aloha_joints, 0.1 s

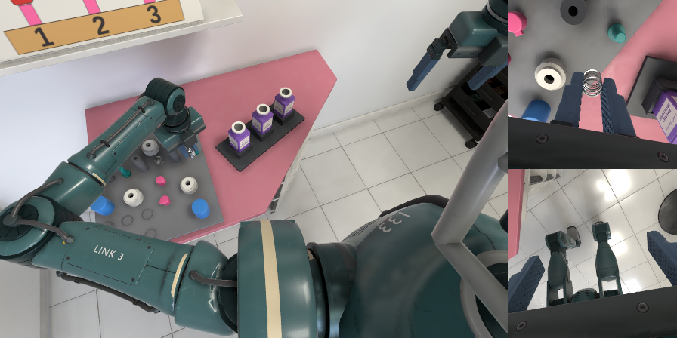R joints 129 38 -100 104 -57 97 -115, 392 -140 357, 0 0 -100, 0 -100 0, 110. L joints 81 77 -87 107 86 -84 71, 406 392 110, 0 -1 -100, 65 -76 1, 20. Torso joints 366. Base. Camera 54 235 705, 44 -2 -90, -4 -100 1
[1.407, 1.345, -1.521, 1.872, 1.507, -1.470, 1.231, 0.18, 2.243, 0.656, -1.740, 1.809, -0.999, 1.690, -2.000, 1.00, 0.366, 0.000, 0.000, 0.000]

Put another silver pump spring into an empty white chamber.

[1.453, 1.204, -1.477, 1.840, 1.531, -1.562, 1.337, 0.14, 2.243, 0.656, -1.740, 1.809, -0.999, 1.690, -2.000, 1.00, 0.366, 0.000, 0.000, 0.000]
